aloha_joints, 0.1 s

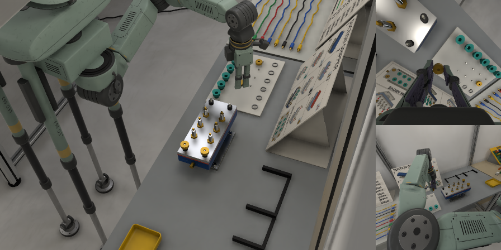R joints -95 111 74 107 65 98 -61, 581 261 981, 0 0 -100, -70 72 0, 23. Torso joints 605. Base. Camera 1073 -720 2029, -39 53 -75, 85 52 -8
[-1.650, 1.941, 1.297, 1.860, 1.129, 1.712, -1.063, 0.19, 0.605, 0.000, 0.000, 0.000]

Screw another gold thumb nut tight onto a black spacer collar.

[-1.630, 1.953, 1.271, 1.886, 1.105, 1.716, -1.502, 0.08, 0.604, 0.000, 0.000, 0.000]
